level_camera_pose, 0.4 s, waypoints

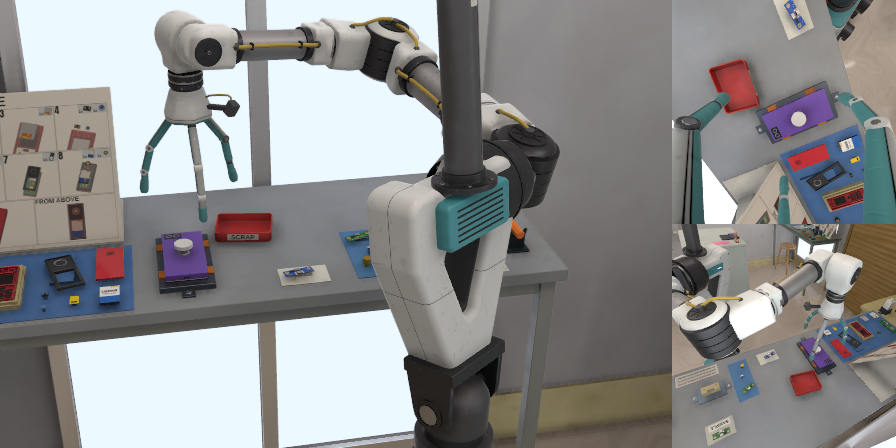R -254 766 1582, 0 100 0, -68 0 -73, 175, tips 0 -95 200, 82 47 200, -82 47 200. Base. Camera 901, 0 46 89, 100 0 0
R436691646500600500432500427175t500500500i500500500m500500500 B500500500

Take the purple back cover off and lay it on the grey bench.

R434691642500600500449500414142t500519500i483491500m517491500
